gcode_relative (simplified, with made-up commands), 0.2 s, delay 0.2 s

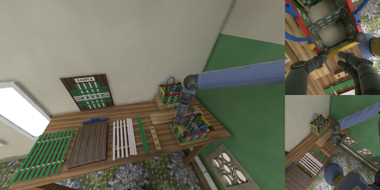R 607 -266 179, 1 0 -100, -96 28 -1, 31, tips 0 -27 176, 15 26 178, -15 26 178. Base. Camera 141 -4 830, 76 3 -65, 4 -100 0

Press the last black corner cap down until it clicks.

G91 G1 X-0.1 Y0.0 Z0.3 A0.0 B0.0 C0.0 S32.2
